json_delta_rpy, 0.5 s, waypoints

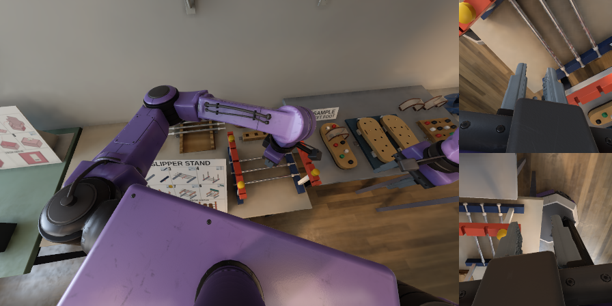R 379 -380 322, 0 0 -100, -78 -62 0, 40. L 360 -57 270, 4 -2 -100, 93 -36 5, 24. Base. Head 17 63. Camera 110 17 751, 43 13 -89, 30 -96 0

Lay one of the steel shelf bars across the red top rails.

{"right": {"position": {"x": 0.1, "y": 0.7, "z": 0.1}, "rotation": {"roll": -0.1, "pitch": 0.0, "yaw": 0.0}}, "left": {"position": {"x": 129.1, "y": 171.7, "z": -17.6}, "rotation": {"roll": -3.9, "pitch": -10.4, "yaw": 22.7}}, "head": {"pan": -0.1, "tilt": -0.1}}
